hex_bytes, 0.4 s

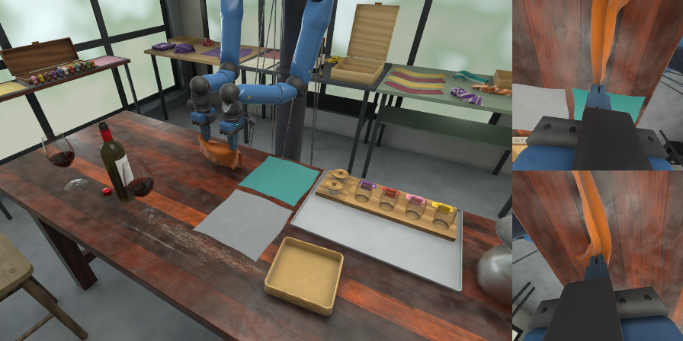R -222 605 1084, 0 100 0, -57 0 -82, 2. L -101 604 998, -1 100 0, 57 0 82, 2. Base. Camera 724, -1 59 81, 100 1 0

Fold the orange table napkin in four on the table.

7EC91A67D7FC80884BF328026B967B8027F684AF12800800800
